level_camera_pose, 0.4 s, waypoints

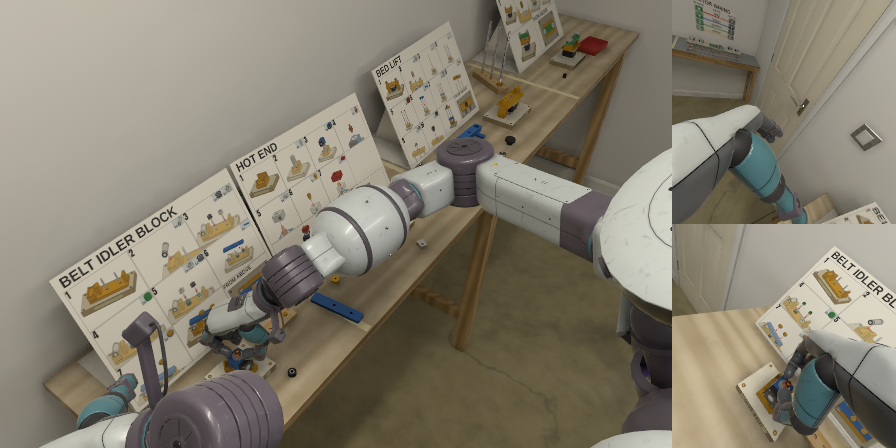R -186 953 718, 2 100 2, -98 1 21, 8, tips 24 38 133, 26 79 136, 9 54 92. L -286 593 348, -42 61 67, 74 -19 64, 119, tips 21 14 152, 30 -130 154, 6 -130 154. Base. Camera 1017, 0 65 76, 100 0 0
R453738429502600502402501521008t500500500i500500500m500500500 L429648337458561567574481564119t500500500i500500500m500500500 B500500500

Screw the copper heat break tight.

R453738429501600500409501458008m500500501 L428648337458561567574481564119
